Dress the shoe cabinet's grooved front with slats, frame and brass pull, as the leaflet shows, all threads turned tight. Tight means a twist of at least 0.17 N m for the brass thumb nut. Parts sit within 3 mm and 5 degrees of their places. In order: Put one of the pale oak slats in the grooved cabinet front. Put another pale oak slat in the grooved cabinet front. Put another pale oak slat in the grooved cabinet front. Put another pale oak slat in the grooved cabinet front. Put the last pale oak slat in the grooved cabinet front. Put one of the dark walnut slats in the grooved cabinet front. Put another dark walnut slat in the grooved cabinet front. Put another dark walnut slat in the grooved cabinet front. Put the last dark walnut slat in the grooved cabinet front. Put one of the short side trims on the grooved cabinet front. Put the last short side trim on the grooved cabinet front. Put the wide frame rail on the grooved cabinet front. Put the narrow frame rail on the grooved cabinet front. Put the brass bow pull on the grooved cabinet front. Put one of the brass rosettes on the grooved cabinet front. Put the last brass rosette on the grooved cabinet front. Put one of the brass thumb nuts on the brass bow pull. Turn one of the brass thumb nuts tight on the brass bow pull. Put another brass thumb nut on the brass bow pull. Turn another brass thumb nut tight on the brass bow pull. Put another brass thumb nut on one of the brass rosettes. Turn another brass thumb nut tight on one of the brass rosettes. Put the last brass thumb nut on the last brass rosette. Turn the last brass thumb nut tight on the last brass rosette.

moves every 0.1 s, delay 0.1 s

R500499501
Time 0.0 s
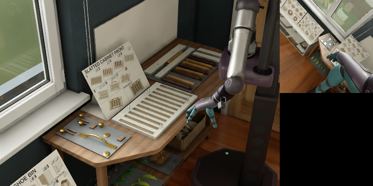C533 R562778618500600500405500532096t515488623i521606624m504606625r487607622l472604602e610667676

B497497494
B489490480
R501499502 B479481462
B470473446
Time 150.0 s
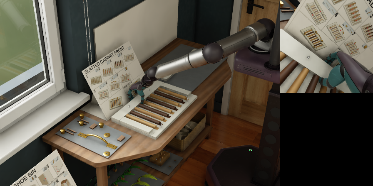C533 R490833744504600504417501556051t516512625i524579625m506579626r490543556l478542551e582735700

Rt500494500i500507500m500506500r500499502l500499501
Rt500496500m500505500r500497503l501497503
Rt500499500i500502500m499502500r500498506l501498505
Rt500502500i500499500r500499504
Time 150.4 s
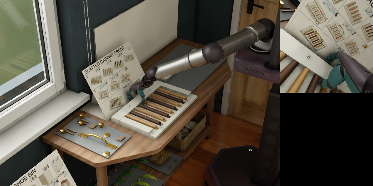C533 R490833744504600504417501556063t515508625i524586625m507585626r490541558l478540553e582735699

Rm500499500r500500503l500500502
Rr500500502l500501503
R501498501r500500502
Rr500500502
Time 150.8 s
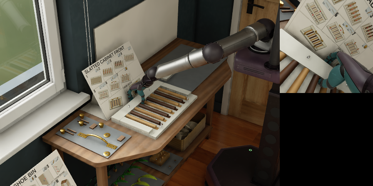C533 R490833744504600504417501556060t515509625i524584625m506584626r490541563l478540557e582735699

R502492501r500500502l500500502
R503482502r500500502
R508473511t499504500i500495500m500495500r500500502l501499501e501476497
R518472526
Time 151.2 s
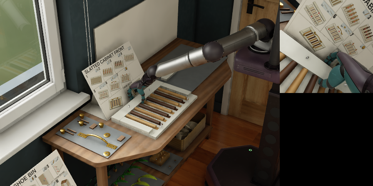C533 R491829745504600504417501556058t515510625i524583625m507583626r490541565l478540559e582731699

R528479542500500501500t500504500i500495500m500495500
R536488554t500499500i500499500m500499500
R539495558499500501500t500505499i500497500m500497499
R541499560t500503500i500499500m500499500
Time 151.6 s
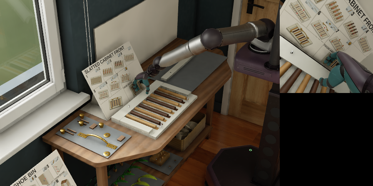C533 R502824763503600503417500556049t515515624i524578625m506578625r490540566l479539559e578713709

R541499559t500506500i500497500m500496500
R541499558500499501500t500500501i500500501m500501500
R540498558t500499500i500501500m500501500
R539498557500499502500i500501500
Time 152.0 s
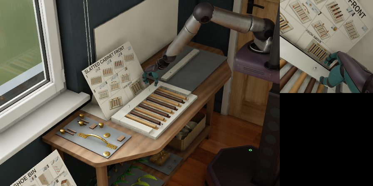C533 R515824783502600504417500555047t515516625i524578626m506578625r490540566l479539559e574695744

R538497557
R539498558499500502500
R540499559
R540499559
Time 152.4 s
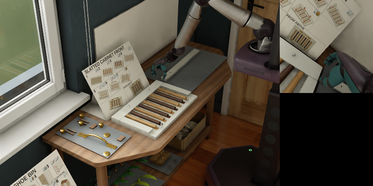C533 R526824800500600503417498555048t515516624i524578626m506578625r490540566l479539559e580690773

R540500559499499501500
R540499559
R540500559499499501500
R540499559499500502500
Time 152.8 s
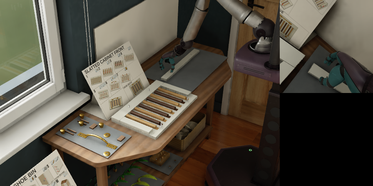C533 R539824820500600503416498554048t515515624i524578626m506578625r490540566l479539559e592689795

R540500559
R540500560
R539501559500500501500
R538502557
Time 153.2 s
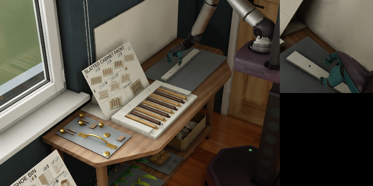C533 R552824839498600502416497554048t515515624i524578626m506578625r490540566l479539559e609691813

R533507548500499501500
R523516532
R513518517
R505513506500500501500
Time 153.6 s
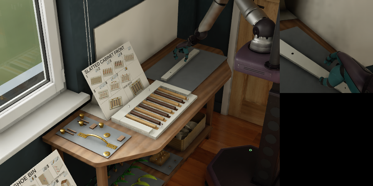C533 R561828853498600502416497554048t515515624i524578626m506578625r490540566l479539559e622698824

hold
hold
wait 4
R500499499
hold
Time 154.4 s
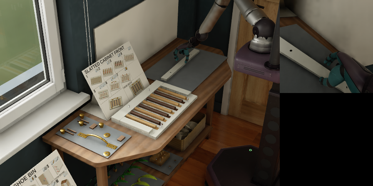C533 R561830853497600502416496554048t515515624i524578626m506578625r490540566l479539559e623699825

hold
R500505499
R501511499500501500500
R501515498
R501515499
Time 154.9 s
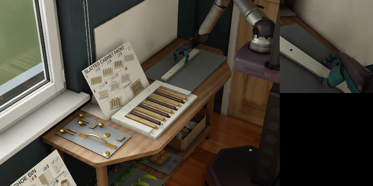C533 R561832853497600502416497554048t515515624i524578626m506578625r490540566l479539559e621702825

hold
R501505500
hold
R501500499t500506500i500495500m500495500
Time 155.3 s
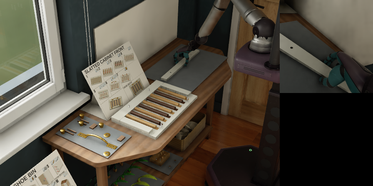C533 R561835853497600502416496555048t515515624i524578626m506578625r490540566l479539559e621704826

hold
Ri500495500m500495500
Rt500504500i500494500m500495500
Rt500504500i500499500m500499500
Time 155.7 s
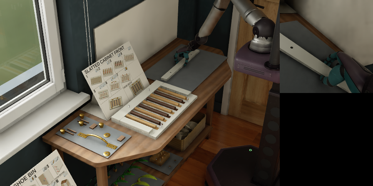C533 R561835853497600502416496555037t515520625i524573626m506573626r490540566l479539559e621704826

Rt501511498i499495499m500495498r500500499l500500499
Rt502523494i499489497m499490496r500500497l500500498
Rt503533489i498483495m499484494l500500497
Rm499485495r500500497
R500498500500500500500t503532489i498483496m500484495r500500497l501501498
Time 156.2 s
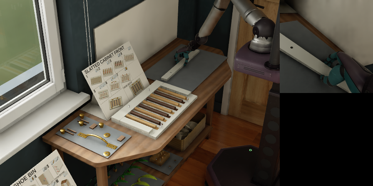C533 R561835853497600502416497555034t515523624i523572625m506572625r490540563l479539557e621704826

R500496500l501501498
R500492500r500500497l501501498
R501488499
R501480498r500501497l500500498
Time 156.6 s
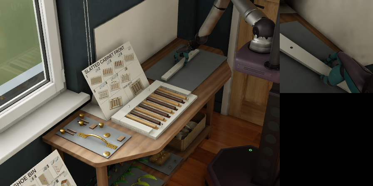C533 R561833853497600502416497555034t515523624i523572626m507572625r490540560l479540554e621702825

R501473495
R498469482l500500498
R495470465r499501498l500501498
R492479448
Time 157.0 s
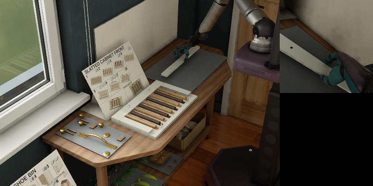C533 R560825848497600502416496555034t515523624i523572626m507572625r490541557l479541552e620693821

R491488437e466478468
R491496432
R491499431
R491499432
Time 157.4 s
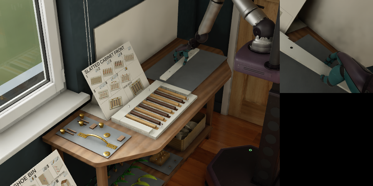C533 R557822824497600502416496555034t515523624i524572626m507572625r490542556l478541551e608687810

R491499432
R491499432500501500500
R492499432
R492499431
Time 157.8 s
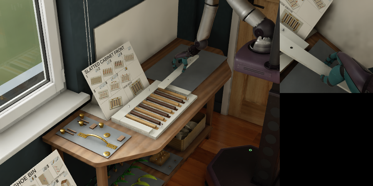C533 R554822804497600502417496555034t515523624i524572626m507572625r490542556l478541551e596685797

R491499431
R491499431
R491499432
R492499432e478503455
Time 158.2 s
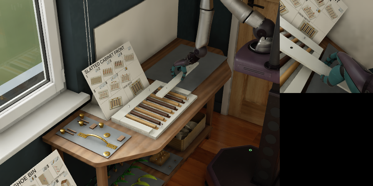C533 R550822778497600502417496555034t515523624i524572626m507572625r490542556l478541551e586685781

R492499432
R492499432
R491499432
R491499432
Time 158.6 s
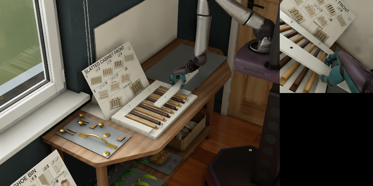C533 R547822758497600502417496555034t515523624i524572626m507572625r490542556l478541551e580686766

R491499432
R492499432
R491499432
R492499433e495511461
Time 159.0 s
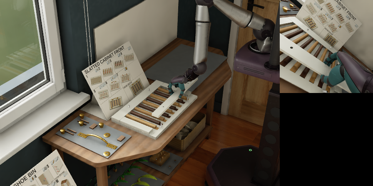C533 R544822735497600502417496555034t515523624i524572626m507572625r490542556l478541551e577688750

R492499437
R494504451500501500500
R496509466
R499509482
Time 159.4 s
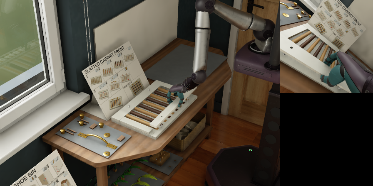C533 R541823717497600502417496556034t515523624i524572626m507572625r490542556l478541551e575693739

hold
hold
hold
hold
hold
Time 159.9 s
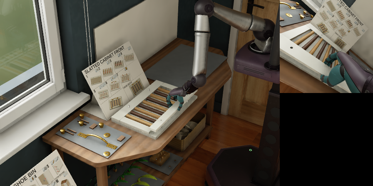C533 R541825715497600502417497556034t515523624i524572626m507572625r490542556l478541551e574694738

hold
R501498502
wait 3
R502499500
hold
hold
R501501499499500499500
R502504498499501498500
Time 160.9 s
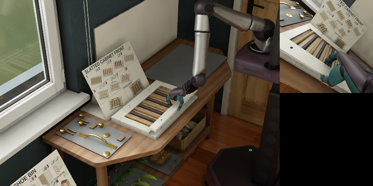C533 R541825716497600502417497556034t515523624i524572626m507572625r490542556l478541551e574694738

R501506498
R502506499
hold
R502501500
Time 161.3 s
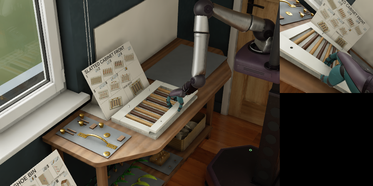C533 R541827715499600501418499557034t515523624i524572626m507572625r490542556l478541551e574696738

hold
R501499500
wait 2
R501503500
R501506500
R501509500
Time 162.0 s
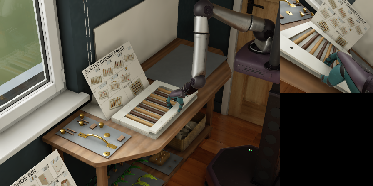C533 R541828715499600501418499557034t515523624i524572626m507572625r490542556l478541551e573697738

R501509500
hold
hold
Rt504532489m499484495r500501499l500501500
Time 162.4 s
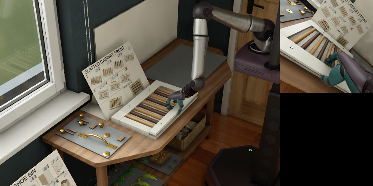C533 R541830715499600501418498557034t515523624i523572626m507572625r490542556l478541551e573699737

R502501500499500500500
hold
hold
hold
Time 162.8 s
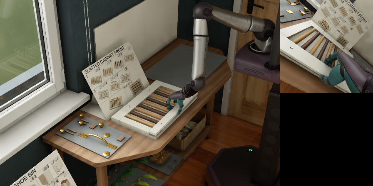C533 R541830715498600501418498557034t515523624i523572626m507572625r490543556l478542551e573699737

Rt502517496i499491498m499492498
R502500500t499500500i500499500m500499500
R502499500t500498500i500502500m500502500
Rt500496500i500504500m500504500
R502498500t500494500i500506500m500507501r500499502l500499501
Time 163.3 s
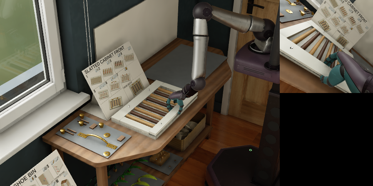C533 R541830715499600501418498557039t515520625i524574626m507574625r490543556l478542551e573699738

R501497500i500505500m500507501r500498506l501498505
R501490501t501498500i500502500m500506501r500499504l500498503
R501481501i500499500m500502500r500499503l501498505
R501467501m500497500r500499505l500500503
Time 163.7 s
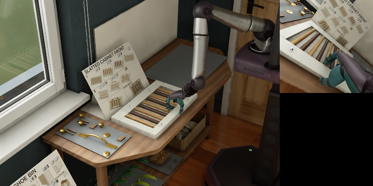C533 R541828715499600501418499557049t515516625i523578626m506581626r490541560l478540555e574697738

R501456500t500501500
R501449500r500500504l500500502
R502449500
R502457500r500500501
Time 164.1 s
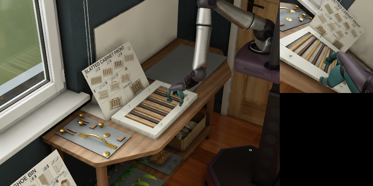C533 R541811715499600501418499557046t515516625i523577626m506577626r490540565l478540559e580684741

R501467501l501500501
R501480500
hold
hold
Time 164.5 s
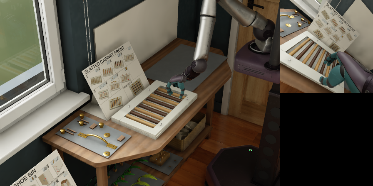C533 R541804715499600501418499557046t515516625i523577626m506577626r490540566l479540559e584677743

hold
Rl500499500
hold
B500502500
B500506500
B500513500
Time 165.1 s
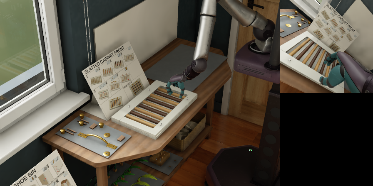C533 R541804715499600501418499557046t515516625i523577626m506577626r490540566l479539559e583677743

B500520500
B500527500
B500534500
B500540500
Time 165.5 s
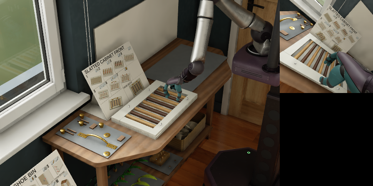C533 R535804706499600501418499557046t515516625i523577626m506577626r490540566l479539559e577677734

B500546500
B500551500
B500555500
B500559500
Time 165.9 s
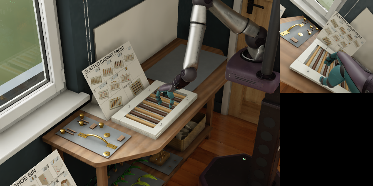C533 R521804686499600501418499557046t515516625i523577626m506577626r490540566l479539559e566677717

B500562500
B500565500
B499567501
B499569501
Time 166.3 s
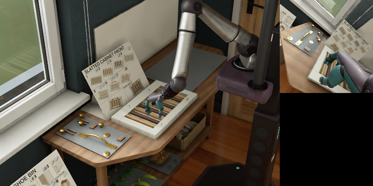C533 R508804667499600501418499557046t515516625i523577626m506577626r490540566l479539559e551677695

B500569500
B500568500
B500567500
R502499501 B500565500
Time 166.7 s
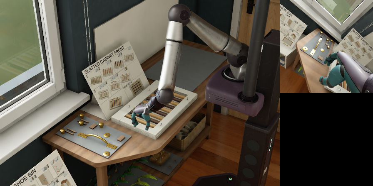C533 R492804643499600501418499557046t515516625i523577626m506577626r490540566l479539559e535677671

B500563500
B500559500
B500556500
B500551500
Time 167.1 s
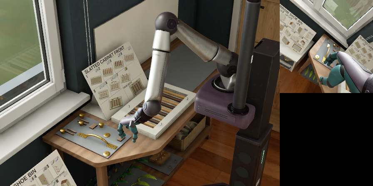C533 R478804622499600501418499557046t515516625i523577626m506577626r490540566l479539559e521677650

B500546500
B500540500
B500534500
B500528500
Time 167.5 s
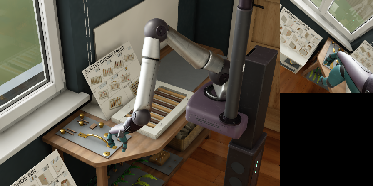C533 R469804608499600501418499557046t515516625i523577626m506577626r490540566l479539559e511677636

B500521500
B500514500
B500507500
hold
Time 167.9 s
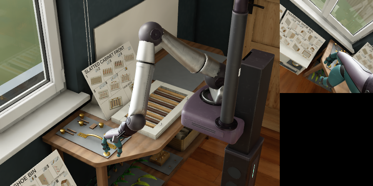C533 R465804602499600501418499557046t515516625i523577626m506577626r490540566l479539559e508677631

hold
hold
hold
hold
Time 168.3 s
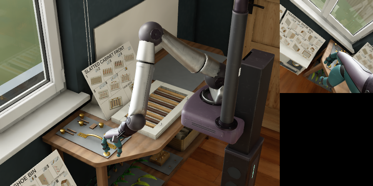C533 R465804602499600501418499557046t515516625i523577626m506577626r490540566l479539559e508677631

R501502500e500504500
R501510501e500511500
R501519501e499520500
R501526501e498527499
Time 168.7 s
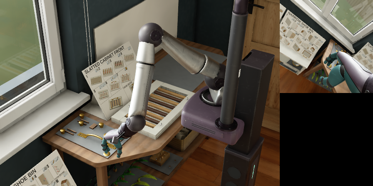C533 R465808603499600501418499557046t515516625i523577626m506577626r490540566l479539559e507680631

R501528500e498529499
R502525500e500527499
R502517500e502520500
hold
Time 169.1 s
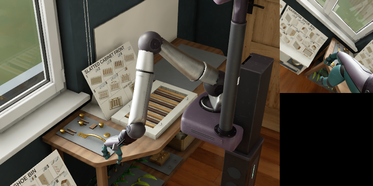C533 R465816602499600501418499557046t515516625i523577626m506577626r490540566l479539559e507689631

hold
hold
hold
R499500506500504500500t500506500i500493500m500493500
R496500512500508500500t500503499i500498499m500498499
